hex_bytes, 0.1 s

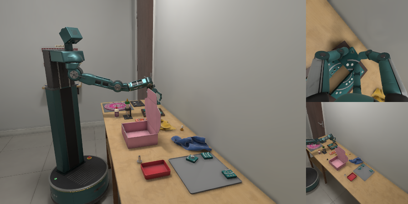R 62 518 1740, 58 80 18, 55 -21 -81, 39, tips 0 -34 152, 11 7 145, -31 18 152. Base. Camera 1420, 0 29 96, 100 -2 0

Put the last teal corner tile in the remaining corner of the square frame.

7A97D98747D481C7D4D6380080080080080080080180C801800800800
